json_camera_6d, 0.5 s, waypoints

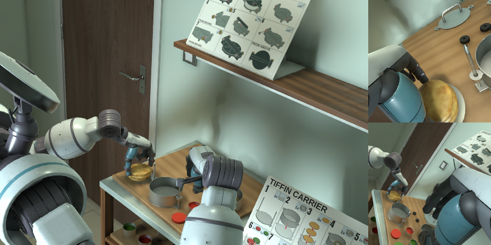R 33 163 1523, -12 60 79, -10 -80 59, 33, tips 22 31 153, 34 84 154, 9 85 154. L -175 177 2131, -2 89 46, -76 29 -58, 58, tips 22 -4 153, 21 -111 155, 9 -54 93. Base. Camera 2075, 7 -88 -47
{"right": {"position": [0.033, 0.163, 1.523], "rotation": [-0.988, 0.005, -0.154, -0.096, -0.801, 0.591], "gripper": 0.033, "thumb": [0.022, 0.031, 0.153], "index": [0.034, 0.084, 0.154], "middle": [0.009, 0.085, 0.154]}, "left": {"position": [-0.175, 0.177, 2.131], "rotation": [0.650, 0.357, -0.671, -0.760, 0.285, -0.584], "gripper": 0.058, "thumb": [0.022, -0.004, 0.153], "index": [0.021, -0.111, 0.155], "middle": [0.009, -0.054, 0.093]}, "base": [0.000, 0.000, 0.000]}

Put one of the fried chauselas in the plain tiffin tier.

{"right": {"position": [0.033, 0.163, 1.523], "rotation": [-0.988, 0.005, -0.154, -0.096, -0.801, 0.591], "gripper": 0.033, "thumb": [0.022, 0.031, 0.153], "index": [0.034, 0.084, 0.155], "middle": [0.009, 0.085, 0.155]}, "left": {"position": [-0.175, 0.176, 2.130], "rotation": [0.643, 0.368, -0.672, -0.766, 0.283, -0.578], "gripper": 0.040, "thumb": [0.022, -0.013, 0.154], "index": [0.022, -0.102, 0.155], "middle": [0.009, -0.054, 0.088]}, "base": [0.000, 0.000, 0.000]}
